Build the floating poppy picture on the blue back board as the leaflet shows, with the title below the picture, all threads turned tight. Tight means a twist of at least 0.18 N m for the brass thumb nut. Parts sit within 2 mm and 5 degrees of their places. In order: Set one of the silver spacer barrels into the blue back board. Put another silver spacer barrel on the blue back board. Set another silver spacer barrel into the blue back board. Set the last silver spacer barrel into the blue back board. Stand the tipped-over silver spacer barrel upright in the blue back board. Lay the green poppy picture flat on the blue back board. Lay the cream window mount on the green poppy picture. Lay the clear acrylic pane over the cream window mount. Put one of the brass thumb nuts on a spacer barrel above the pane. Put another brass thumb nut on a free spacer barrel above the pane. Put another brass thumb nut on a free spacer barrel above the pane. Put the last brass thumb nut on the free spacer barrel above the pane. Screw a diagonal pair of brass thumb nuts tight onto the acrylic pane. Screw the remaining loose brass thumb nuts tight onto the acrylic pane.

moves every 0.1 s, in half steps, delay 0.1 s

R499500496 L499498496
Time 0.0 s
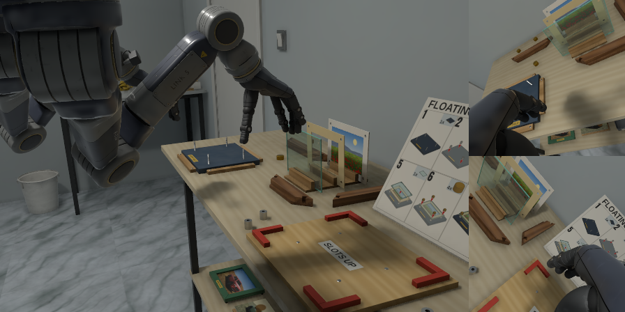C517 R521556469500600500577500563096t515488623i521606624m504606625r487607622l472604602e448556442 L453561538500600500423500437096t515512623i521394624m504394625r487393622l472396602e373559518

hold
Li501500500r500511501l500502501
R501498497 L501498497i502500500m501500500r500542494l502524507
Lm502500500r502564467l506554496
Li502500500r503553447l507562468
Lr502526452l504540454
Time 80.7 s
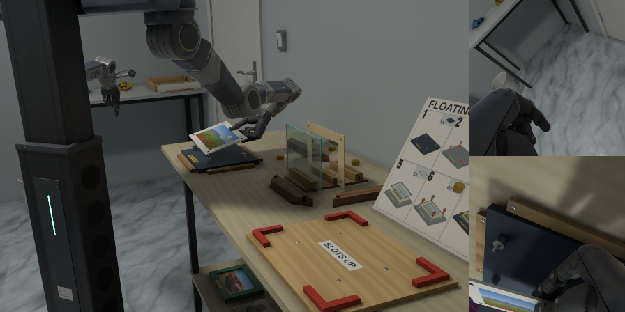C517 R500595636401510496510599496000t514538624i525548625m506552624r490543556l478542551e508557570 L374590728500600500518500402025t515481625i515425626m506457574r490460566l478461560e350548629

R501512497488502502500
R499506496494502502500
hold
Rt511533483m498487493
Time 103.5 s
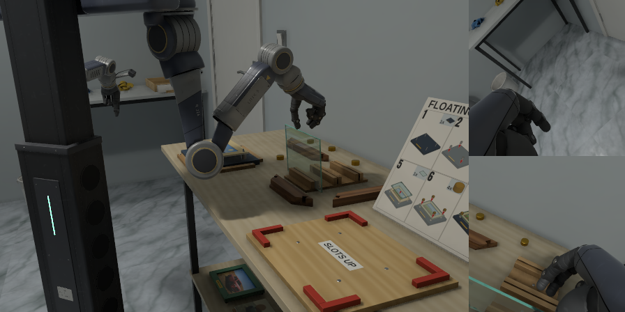C517 R552573558492595529594498534022t515528624i524565625m507565626r490540566l478539559e485581511 L374589728500600500518500402025t515481625i515425626m506457574r490460566l478461560e350548629

R490536506t500504500i500496500m500494499e445514553
R494530507t500504500i500496500m500494500e462506534
R499520503t500504500i500496500e479502517
R500512500t500504500i500496500m500495500e490502506
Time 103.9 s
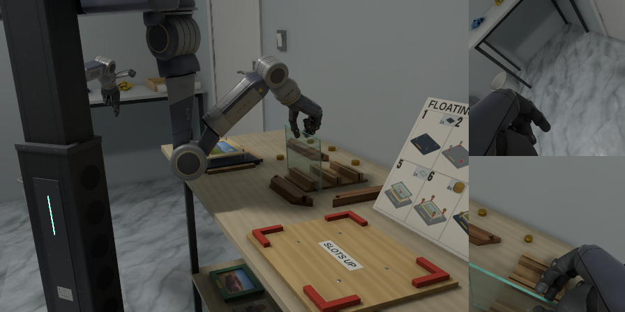C517 R550580560494595529594496534010t515534624i524560625m507558625r490540566l478539559e474584520 L374590728500600500518500402025t515481625i515425626m506457574r490460566l478461560e350547629

Rt500504500i500496500m500494500e497502499
Rt500504500i500496500m500494500
Rt500504500i500496500
R499500498t500500499i500495500m499500499
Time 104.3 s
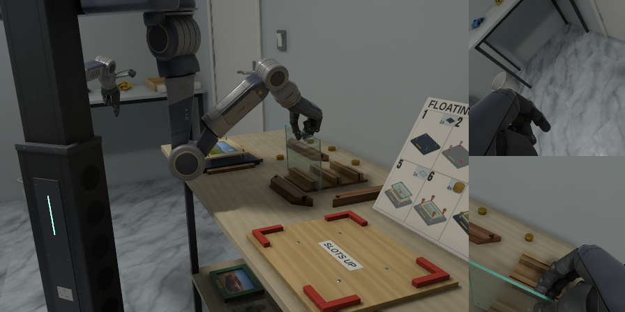C517 R550581560494595529594495534002t515537625i524555625m507553626r490540566l478539559e473584521 L374590728500600500518500402025t515481625i515425626m506457574r490460566l478461560e350548629

Ri500495500
R499500498t501513496i499496498m499491496r500500499
R499494496t503525490i497492495m499486493r500500497l501500497
R497484497t504533485i496487493m498482491
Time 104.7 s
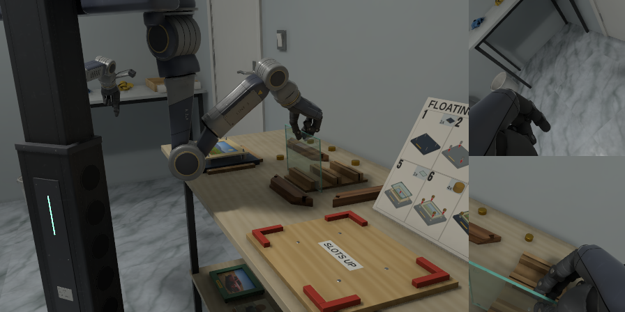C517 R550581560494595529594496534000t515539624i524553625m507552626r490540565l478539559e473584521 L374590728500600500518500402025t515481625i515425626m506457574r490460566l478461560e350548629

R497472497t504531485r500500497
R499466498m496482490r500500497l501500498
R499460498l500500498
R496458501m497482489r500500497l500500498
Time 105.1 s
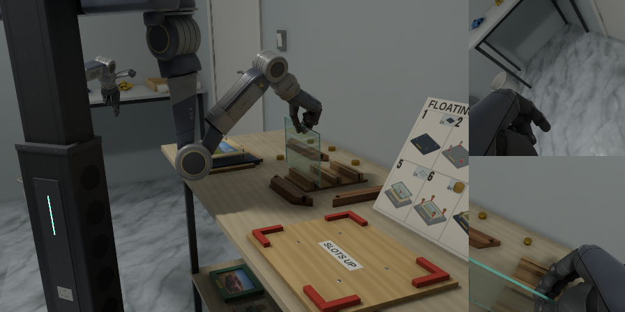C517 R550575560494595529594495534000t515540624i524552625m507552626r490540562l479539556e477584518 L374590728500600500518500402025t515481625i515425626m506457574r490460566l478461560e350548629

R489466521
R483476545500500504500r500501497l500501498
R473484570496500512500
R469488587493500520500
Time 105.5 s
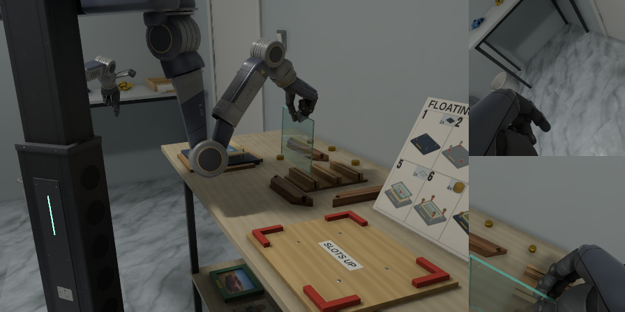C517 R547568567491595529594498534000t515540624i524553625m506551626r490541559l479540553e487582515 L374589728500600500518500402025t515481625i515425626m506457574r490460566l478461560e350548629

R467490594492498523500r499501498l500501498e599464513
R467490594493498522500e596460532
R466490595494500524500e584460551
R464490595492500524500
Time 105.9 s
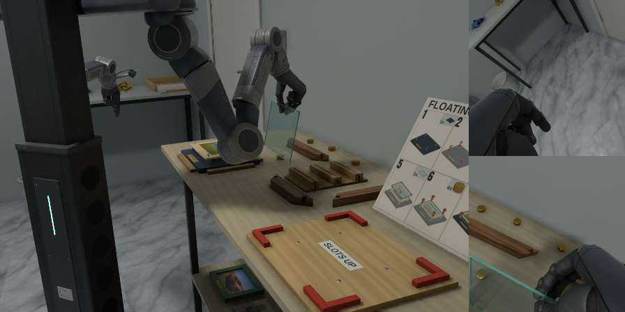C517 R539567588475594523592516535000t515540624i524553625m506551626r490542556l478541551e507575518 L374590728500600500518500402025t515481625i515425626m506457574r490460566l478461560e350548629

R464492595492500524500i497488494r500502499l500501500
R463494593493500526500
R460502586492498529500e530462572
R459508578489498532500e532456556
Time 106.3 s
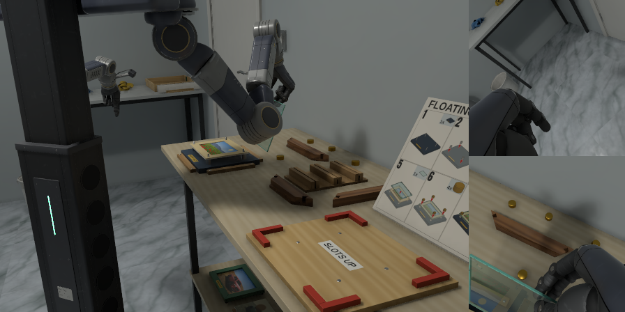C517 R531565609457589516587536533000t515540624i524553625m506551626r490543556l478542551e520566534 L374590728500600500518500402025t515481625i515425626m506457574r490460566l478461560e350548629

R460516564489500534500e530456540
R462520553489500534500e526462529
R463524542489498534500e520468524
R465528533489498534500e509480524
